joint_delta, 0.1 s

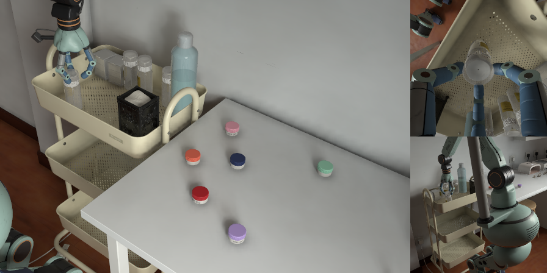R joints -9 20 113 -3 37 5, 414 67 87, -1 0 -100, 100 9 -1, 40, tips 0 -31 146, 25 16 146, -20 12 144. Torso joints 195. Base. Camera -433 -831 821, 69 37 -62, 52 -85 6

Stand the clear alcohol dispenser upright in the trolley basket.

R508485488504527518485t500506498i496494498m500500500 B500500500
